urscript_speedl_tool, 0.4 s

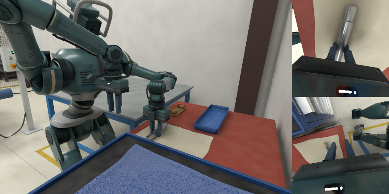R -116 240 616, 1 100 0, -82 1 58, 28. L 50 375 679, 1 100 0, 82 -1 -57, 24. Base. Camera 1248, 0 29 96, 100 -2 0

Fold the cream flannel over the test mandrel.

speedl(in_tool([0.000, 0.000, 0.000, 0.00, 0.00, 0.00]), a=5) # right
rq_move(190) # right
speedl(in_tool([0.000, 0.000, -0.009, 0.00, 0.00, 0.00]), a=5) # left
rq_move(255) # left
set_base([0.000, 0.000, 0.000])
